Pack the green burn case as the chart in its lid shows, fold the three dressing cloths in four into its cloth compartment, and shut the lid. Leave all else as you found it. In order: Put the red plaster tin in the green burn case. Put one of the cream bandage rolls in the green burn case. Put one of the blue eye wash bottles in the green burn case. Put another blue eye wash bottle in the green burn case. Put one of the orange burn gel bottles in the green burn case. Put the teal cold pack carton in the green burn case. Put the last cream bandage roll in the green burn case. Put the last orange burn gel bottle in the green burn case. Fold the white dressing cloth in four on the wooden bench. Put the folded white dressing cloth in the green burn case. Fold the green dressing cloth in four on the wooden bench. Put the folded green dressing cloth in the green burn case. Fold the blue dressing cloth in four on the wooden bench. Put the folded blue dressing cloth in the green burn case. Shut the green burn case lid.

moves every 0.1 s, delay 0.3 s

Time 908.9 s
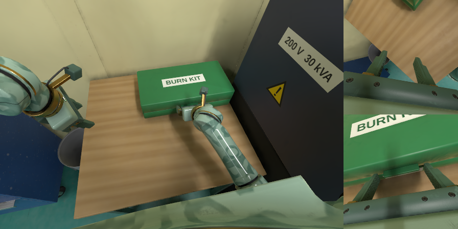C556 R520639353485564575598500520100e563614251 L436596312504593536562526426060e373526258 E489556

R503494484
R503495486
R503496488
R502497491
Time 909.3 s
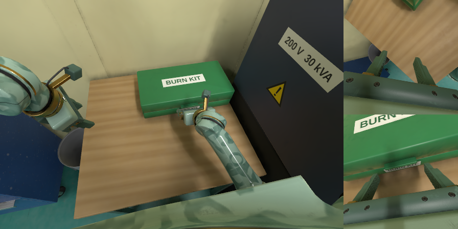C556 R521637348485564575598500520100e564614246 L436596312504593536562526426060e373526258 E489556

R501498494
hold
hold
hold
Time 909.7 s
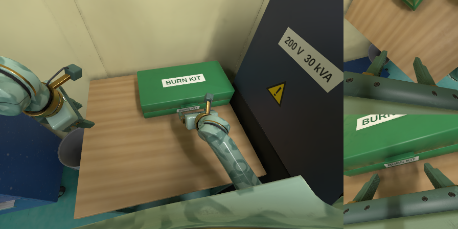C556 R522635343485564575598500520100e565614241 L436596312504593536562526426060e373526258 E489556

hold
hold
R500500500
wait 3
Re513499507
Re529497519
Re539493528
Re540489532
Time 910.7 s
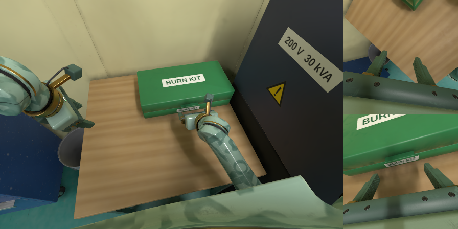C556 R522635343485565575598500520100e567614242 L436596312504593536562526426060e373526258 E489556

R500500500500500500500e537486533
Re533484535
R500500500500500500500e530481536
R502500501500500500500
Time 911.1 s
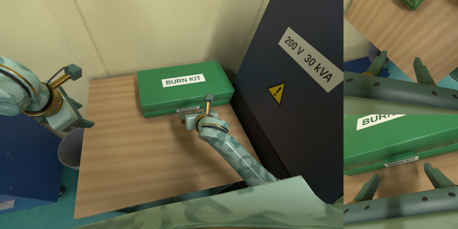C556 R522635343485564575598500519100e583610254 L436596312504593536562526426060e373526258 E489556

hold
hold
hold
hold
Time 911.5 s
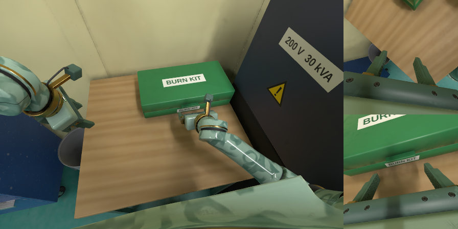C556 R521635343485564575598500519100e585608257 L436596312504593536562526426060e373526258 E489556

hold
Re494503494
Re486507486
Re480509480
Re482507484
hold
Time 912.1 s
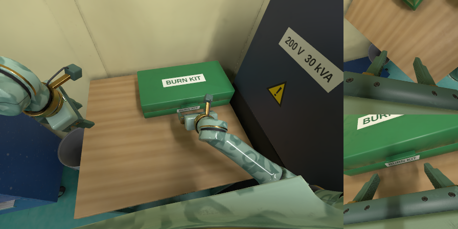C556 R521635343485565575598500519100e584609256 L436596312504593536562526426060e373526258 E489556

hold
hold
B498501499
B490505499
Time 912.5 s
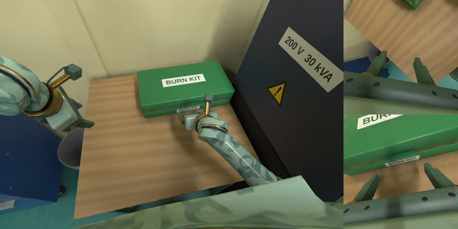C556 R521635342485565575598500519100e578611250 L436596312504593536562526426060e373526258 E489556

B478511500
B467516500
B460519500
B458520500
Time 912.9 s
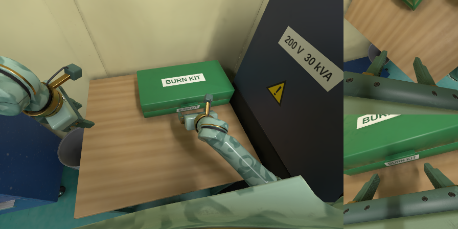C556 R521636342485565575598500519100e578611249 L436596312504593535562525426060e372526257 E489556

R500500500 B460519500
B466516500
B476511500
B488505500
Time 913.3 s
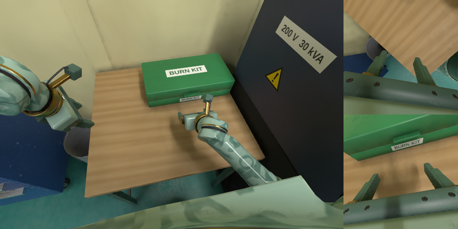C556 R521635342485564575598500519100e577611248 L436596312504593536562526426060e372526256 E489556

hold
hold
hold
hold
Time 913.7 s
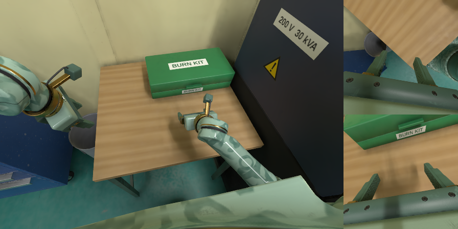C556 R521635343485564575598500519100e578612251 L436596313504593536562526426060e373526259 E489556

hold
hold
hold
hold
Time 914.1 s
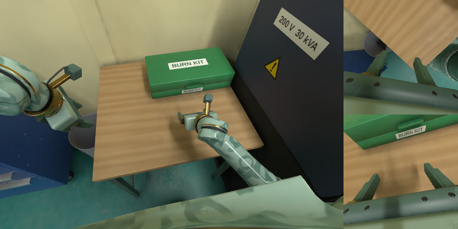C556 R521635342485564575598500519100e578611250 L436596312504593536562526426060e373526258 E489556

hold
hold
hold
hold
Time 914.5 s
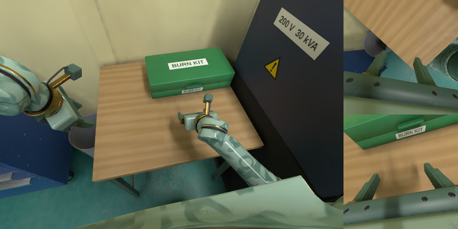C556 R521635342485564575598500519100e578611250 L436596312504593536562526426060e373526258 E489556

hold
hold
hold
hold
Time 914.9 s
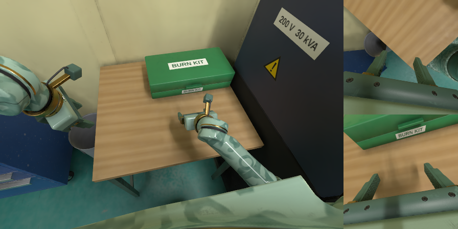C556 R521635342485564575598500519100e578611250 L436596312504593536562526426060e373526258 E489556

hold
hold
hold
hold
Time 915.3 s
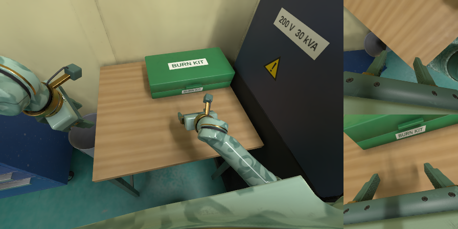C556 R521635342485564575598500519100e578611250 L436596312504593536562526426060e373526258 E489556

done
